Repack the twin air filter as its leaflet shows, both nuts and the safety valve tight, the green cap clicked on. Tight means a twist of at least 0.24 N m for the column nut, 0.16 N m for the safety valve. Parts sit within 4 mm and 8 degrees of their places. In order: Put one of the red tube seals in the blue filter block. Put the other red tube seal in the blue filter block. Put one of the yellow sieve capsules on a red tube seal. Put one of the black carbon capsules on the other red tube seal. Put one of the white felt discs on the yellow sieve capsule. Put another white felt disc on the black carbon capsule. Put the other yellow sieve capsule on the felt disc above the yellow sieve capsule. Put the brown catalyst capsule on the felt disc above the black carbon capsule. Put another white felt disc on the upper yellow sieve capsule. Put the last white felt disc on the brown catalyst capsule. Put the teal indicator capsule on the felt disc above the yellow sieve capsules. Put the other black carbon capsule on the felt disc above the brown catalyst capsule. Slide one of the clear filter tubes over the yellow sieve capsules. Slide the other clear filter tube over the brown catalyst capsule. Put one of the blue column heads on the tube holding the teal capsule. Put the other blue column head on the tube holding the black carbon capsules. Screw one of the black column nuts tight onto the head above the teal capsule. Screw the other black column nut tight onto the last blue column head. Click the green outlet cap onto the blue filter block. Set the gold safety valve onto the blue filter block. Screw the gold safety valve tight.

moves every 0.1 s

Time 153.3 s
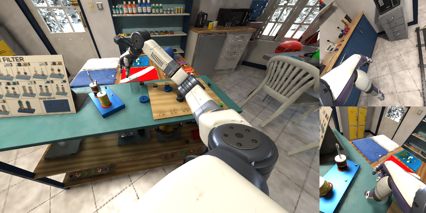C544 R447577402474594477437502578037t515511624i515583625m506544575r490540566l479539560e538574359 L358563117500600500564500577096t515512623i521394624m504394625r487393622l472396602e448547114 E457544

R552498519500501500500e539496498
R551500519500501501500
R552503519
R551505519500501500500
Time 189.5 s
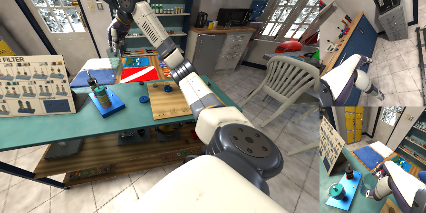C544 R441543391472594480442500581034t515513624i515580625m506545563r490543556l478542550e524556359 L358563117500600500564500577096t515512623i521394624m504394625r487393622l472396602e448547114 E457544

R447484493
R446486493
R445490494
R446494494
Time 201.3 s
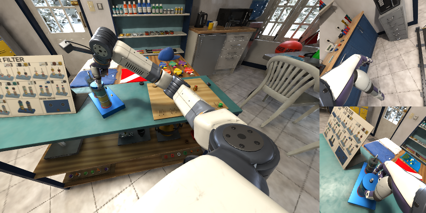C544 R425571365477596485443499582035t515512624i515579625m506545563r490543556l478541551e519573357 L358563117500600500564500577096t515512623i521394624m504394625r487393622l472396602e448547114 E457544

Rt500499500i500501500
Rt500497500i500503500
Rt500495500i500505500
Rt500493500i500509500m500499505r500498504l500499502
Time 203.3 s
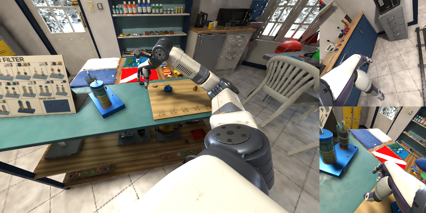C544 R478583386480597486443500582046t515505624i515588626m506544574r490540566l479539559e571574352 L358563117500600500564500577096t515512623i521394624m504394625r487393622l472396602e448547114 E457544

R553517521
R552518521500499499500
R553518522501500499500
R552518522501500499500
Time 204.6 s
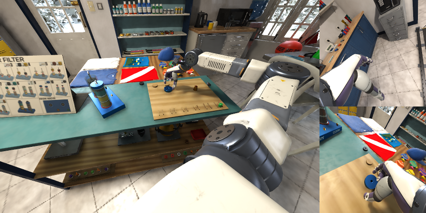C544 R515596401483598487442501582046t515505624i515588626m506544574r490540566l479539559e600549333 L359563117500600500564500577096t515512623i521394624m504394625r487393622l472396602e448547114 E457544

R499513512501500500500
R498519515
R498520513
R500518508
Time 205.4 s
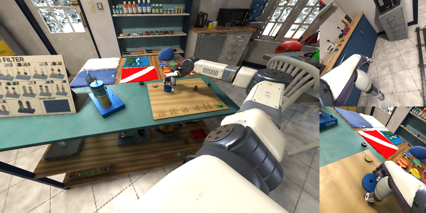C544 R515607407483598488442500582046t515505624i515588626m506544574r490540566l479539559e597556337 L358563117500600500564500577096t515512623i521394624m504394625r487393622l472396602e448547114 E457544

hold
R500500500t500506500i500495500
Rt500512500i500489500
Rt500511500i500489500
Rt500499500i500501500
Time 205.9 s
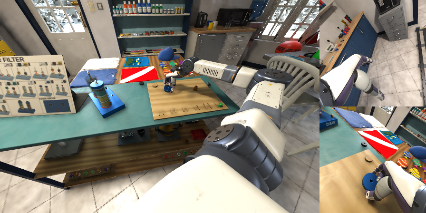C544 R515607407483598488442500582037t515511625i515582626m506544574r490540566l479539559e597556337 L358563117500600500564500577096t515512623i521394624m504394625r487393622l472396602e448547114 E457544

Rt501504500i501497500m500500499r500500499l500500499
Rt501510499i501491499m500500497r500500497l500500497
Rt501513499i501487499
Rm500500497r500500497l501500497
Rt501515498i501485498m500500497r500500497
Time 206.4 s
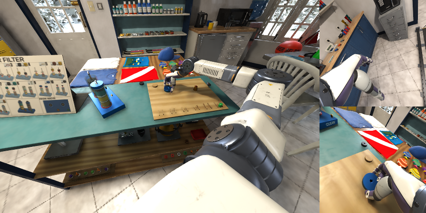C544 R515607407483598488442500582034t515512624i515580626m506544571r490540562l479540556e597556337 L358563117500600500564500577096t515512623i521394624m504394625r487393622l472396602e448547114 E457544

Ri501485498m500500497r500500497l501501498
R500498500m500500497r500500497l500500498
R497489499
R491479499m500500497r500501497l500500498
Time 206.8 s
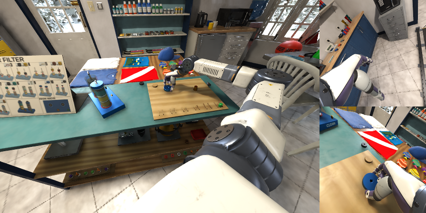C544 R514604407483598488442500582034t515513624i515580626m506544567r490540559l479540554e597556337 L358563117500600500564500577096t515512623i521394624m504394625r487393622l472396602e448547114 E457544

R478472496
R465469494m500500497l500501498
R456472492r499501498
R451476492e460530525
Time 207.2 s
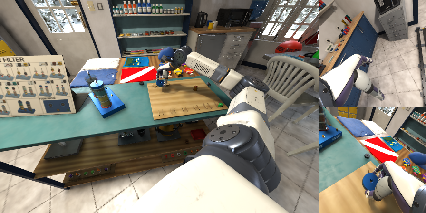C544 R499593405483598488442500582034t515513624i515580626m506544564r490541557l478541551e589566343 L358563117500600500564500577096t515512623i521394624m504394625r487393622l472396602e448547114 E457544

R450478491m500501499r500501499l500501499
R450478491
R449478490
R450479491
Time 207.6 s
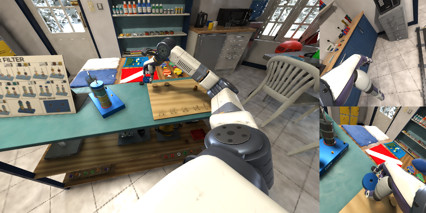C544 R481585401483598488442500582034t515513624i515580626m506545563r490542556l478542551e570574352 L358563117501600500564500577096t515512623i521394624m504394625r487393622l472396602e448547114 E457544

R450478491
R450479491501500501500
R449478490
R450479490
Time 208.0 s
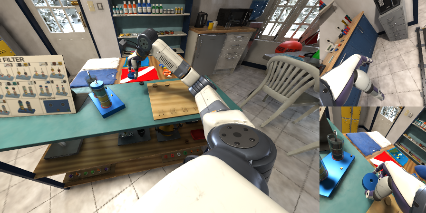C544 R458576397482598488442499582034t515513624i515580626m506545563r490542556l478542551e549574358 L358563117500600500564500577096t515512623i521394624m504394625r487393622l472396602e448547114 E457544

R449478490
R450479491
R449478491
R449479490
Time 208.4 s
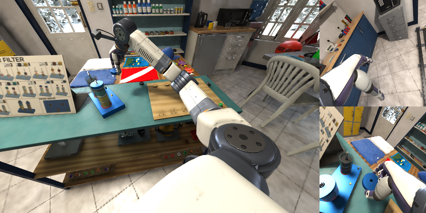C544 R437567393482598488442500581034t515513624i515580626m506545563r490542556l478542551e528568359 L358563117500600500564500577096t515512623i521394624m504394625r487393622l472396602e448547114 E457544

R449481490
R449484490e457477491
R448487491e456478487
R449490491e456480484
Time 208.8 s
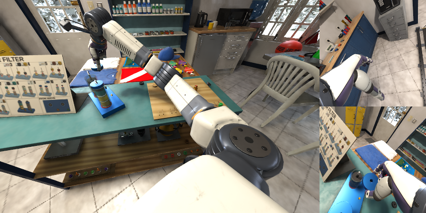C544 R416561389482598488442500581034t515513624i515580626m506545563r490542556l478542551e508559355 L358563117500600500564500577096t515512623i521394624m504394625r487393622l472396602e448547114 E457544

R458496492500500501500
R470500494
R484500497
hold
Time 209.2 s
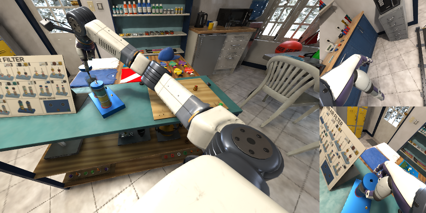C544 R405560387482598488442499581034t515513624i515580626m506545563r490542556l478542551e497555350 L359563117501600500564500577096t515512623i521394624m504394625r487393622l472396602e448547114 E457544

hold
hold
hold
R501504499
R501508499
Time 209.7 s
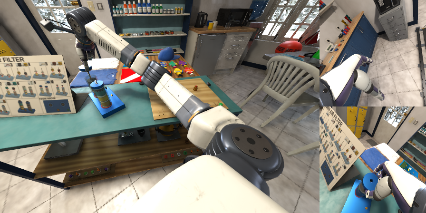C544 R405561387482598488442499582034t515513624i515580626m506545563r490542556l478542551e497555350 L359563117500600500564500577096t515512623i521394624m504394625r487393622l472396602e448547114 E457544

R501512499
R501513500
R500515500
R500517500
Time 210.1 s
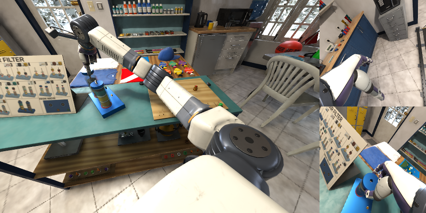C544 R405566387482598488442499582034t515513624i515580626m506545563r490542556l478542551e498559351 L358563117500600500564500577096t515512623i521394624m504394625r487393622l472396602e448547114 E457544

R500516500
R500512500
hold
Rt500515498r499501500
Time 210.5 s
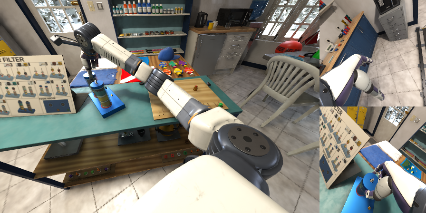C544 R405571387482598488442499582034t515513624i515580626m506545563r490542556l478542551e499562351 L358563117500600500564500577096t515512623i521394624m504394625r487393622l472396602e448547114 E457544

hold
R501500500
hold
hold
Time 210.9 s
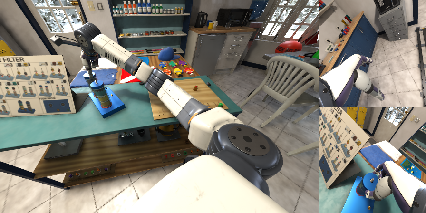C544 R405571387482598488442499582034t514513624i515580626m506545563r490543556l478542551e500563351 L358563117500600500564500577096t515512623i521394624m504394625r487393622l472396602e448547114 E457544

R500500500t501508499i501492499
Rt500499500i500499500
Rt500498500i500502500
Rt500496500i500504500
Rt500496500i500505500m500499503r500499502l500499501
Rm500499506r500500504l501497503
Rm500500506r500499504l501498505
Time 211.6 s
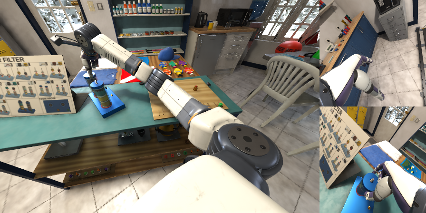C544 R405571387482598488442499582042t514508624i515586626m506544566r490542558l478540552e500563351 L358563117500600500564500577096t515512623i521394624m504394625r487393622l472396602e448547114 E457544

Rm500500506r501497504
R501495500m500500505r501498504l500500502
R503487502r500498503l500501503
R511488507501500499500t501500500m500500502r500500502
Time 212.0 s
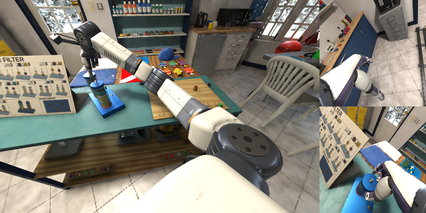C544 R406569387482598488442499582043t514507624i515586626m506544573r490540563l478539556e499561351 L358563117500600500564500577096t515512623i521394624m504394625r487393622l472396602e448547114 E457544

R525500515502499498500r500500502l500500502
R537514522502498497500l500500501
R542523526502498496500e536513513
R544526526503498496500r500501501l501500501
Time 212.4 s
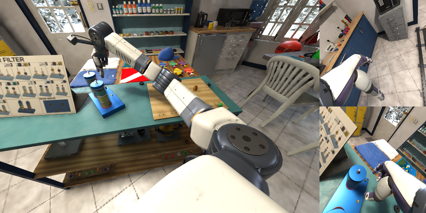C544 R419573395486599491441499580043t515507624i515586626m506544574r490540565l478540559e510564355 L358563117500600500564500577096t515512623i521394624m504394625r487393622l472396602e448547114 E457544

R545526526503498496500l501499501
R545526526503497496500
R544526527503497496500
R544526527502498496500
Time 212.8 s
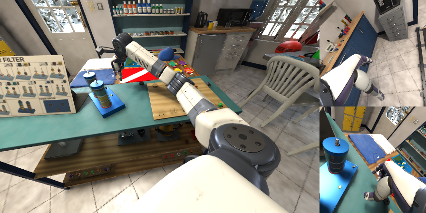C544 R438584406491600495438499578043t515507624i515586626m506544574r490540566l479539560e525571358 L358563117500600500564500577096t515512623i521394624m504394625r487393622l472396602e448547114 E457544

R545526527502498496500
R545526526503498496500
R545526526503498496500
R538522523502498496500
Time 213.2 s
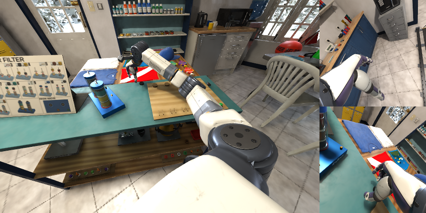C544 R456594417497600498435499576043t515507624i515586626m506544574r490540566l479539560e539575358 L358563117500600500564500577096t515512623i521394624m504394625r487393622l472396602e448547114 E457544

R529517518502499497500
R518511511501499498500
hold
hold
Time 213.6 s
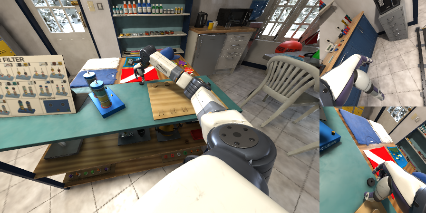C544 R465599423500600500434500575043t515507624i515586626m506544574r490540566l479539560e544576358 L358563117500600500564500577096t515512623i521394624m504394625r487393622l472396602e448547114 E457544

hold
hold
R500500500t500498500i501503500m500500504
Rt500492501i503509501m499504523
Rt500486500i506514500m498526543
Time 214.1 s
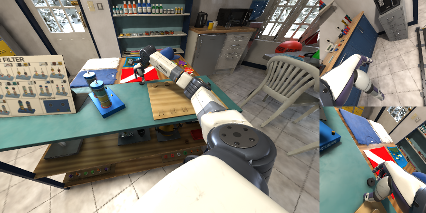C544 R465599422500600500434500575053t515501625i517594626m506545591r490540566l479539560e544576358 L358563117500600500564500577096t515512623i521394624m504394625r487393622l472396602e448547114 E457544

Rt500485499i506512499m498552543
Rt500489498i505509498m500554525
Rm502532506
Rm502515499
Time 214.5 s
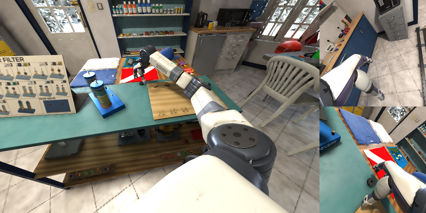C544 R465599423500600500434500575096t515488623i523605624m505601626r490540566l479539560e544576358 L358563117500600500564500577096t515512623i521394624m504394625r487393622l472396602e448547114 E457544

hold
Rm501504500
R500501501t500515501i500487501m500487500
R501503504t500517501i500485501m500487500
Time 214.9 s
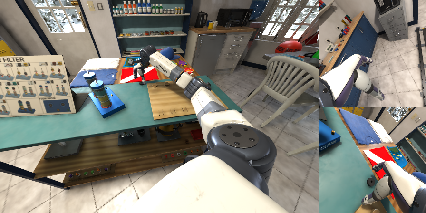C544 R465599423500600500434500575086t515496624i523597626m506598625r490540566l479539560e544576358 L358563117500600500564500577096t515512623i521394624m504394625r487393622l472396602e448547114 E457544

R501505507t500514501i500488500m500488500e500498500
R501506508t500513500i500489500m500488500
R501506508t500513500i500488500m500488500
R501506507t500506500i500489500m500488500
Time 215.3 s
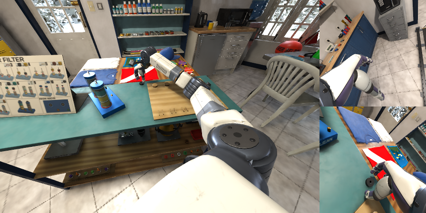C544 R465602426500600500434500575057t515512624i523583626m506584625r490540566l479539560e543576358 L358563117500600500564500577096t515512623i521394624m504394625r487393622l472396602e448547114 E457544

R501508508501500500500t500504500i500495500m500495500
R501512509t500503500i500497500m500496500
R501516509t500499500i500499500m500499500
R500516506t500503500i500497500m500497500r500500499l500500499
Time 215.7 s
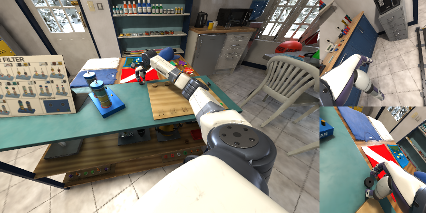C544 R466607429500600500434500575047t515515625i523577626m506577625r490540566l479539560e541577358 L358563117500600500564500577096t515512623i521394624m504394625r487393622l472396602e448547114 E457544

R500512503t500501500i501500500m500499500r499500500l499500500
Rt500505500i500498500m500498500l500500499
R501501500t500501500i500501500m500501500l500500501
Rm500501500
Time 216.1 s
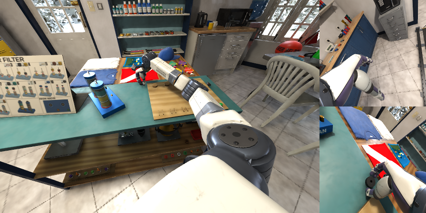C544 R466609430500600501434500575043t515518625i524576626m506576625r490540566l478539559e541578358 L358563117500600500564500577096t515512623i521394624m504394625r487393622l472396602e448547114 E457544

R500500500t500499500
Rt500505500i500495500m500495500
Rt500512500i500488500m500488500
Rt500512500i500488500m500488500
Rt500503499i500498499m500499499l501500499
